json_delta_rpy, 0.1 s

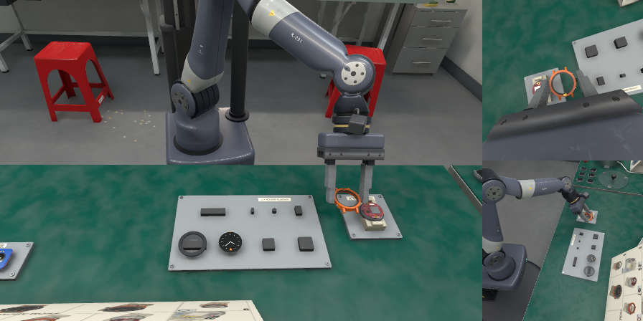R 528 253 73, 59 -10 -80, -15 -99 1, 54. Camera 861 -35 513, -71 16 -68, 19 98 4

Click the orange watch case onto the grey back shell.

{"arm": {"position": {"x": 2.8, "y": 14.8, "z": -2.4}, "grip": 0.39}}
